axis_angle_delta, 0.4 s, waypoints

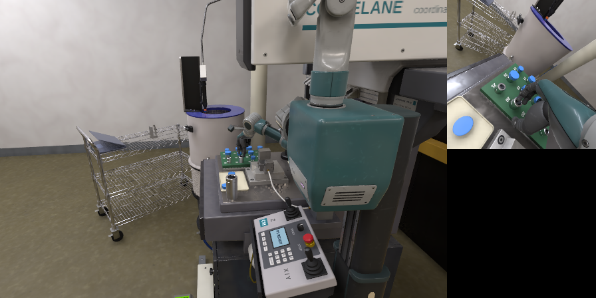R 164 -715 96, 0 -1 -100, 23 -97 1, 35, tips 15 22 125, 24 72 126, 6 72 125, -10 41 66, -22 40 59. Base. Camera 293 559 610, -2 -93 -36, -100 3 -3

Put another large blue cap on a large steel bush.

position: 5.7 7.4 -1.4; rotation: 0.03 0.02 -1.00 10.1; gripper: 3.5; thumb: -0.1 0.0 0.0; ring: 0.0 0.0 -0.1; little: 0.0 0.0 0.0
base: 0.0 0.0 0.0
